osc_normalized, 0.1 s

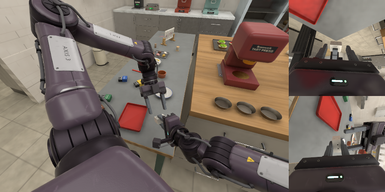R 341 309 103, 18 86 -48, 10 47 88, 24. L 356 355 123, -13 -64 -76, 98 -21 1, 62. Camera 100 73 556, 40 61 -68, 84 -55 0

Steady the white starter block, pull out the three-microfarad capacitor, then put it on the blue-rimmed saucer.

[0.000, 0.000, 0.000, 0.000, 0.000, 0.000, 1.00, -0.001, -0.003, 0.002, -0.008, 0.002, -0.009, -0.12]
